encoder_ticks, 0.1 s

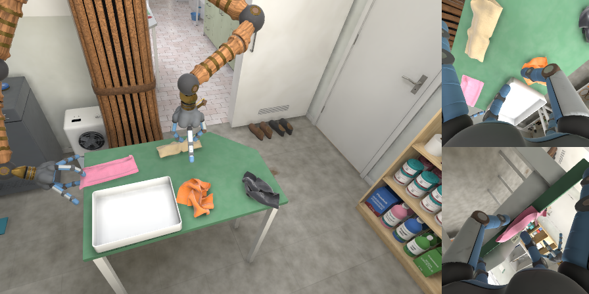R joints 70 40 -113 43 127 -70 -134, 479 -283 838, 1 87 -50, -1 50 87, 40, tips 0 -30 179, 146 0 157, 0 30 179, -140 0 163. L joints 53 74 -118 109 64 -70 -35, 570 230 1068, 0 0 -100, 17 99 0, 40, tips 0 30 179, 146 0 157, 0 -30 179, -146 0 157. Torso joints 675. Base. Camera 1378 15 1860, -64 30 -70, 34 94 9
2842,2498,762,2540,3496,1256,521,40,0,-30,179,146,0,157,0,30,179,-140,0,163,2651,2889,706,3284,2777,1249,1645,40,0,30,179,146,0,157,0,-30,179,-146,0,157,675,0,0,2048

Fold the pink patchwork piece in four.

2845,2496,760,2548,3491,1262,527,40,0,-30,179,146,0,157,0,30,179,-146,0,157,2651,2888,706,3284,2777,1249,1645,40,0,30,178,146,0,157,0,-31,179,-145,0,158,675,0,0,2048
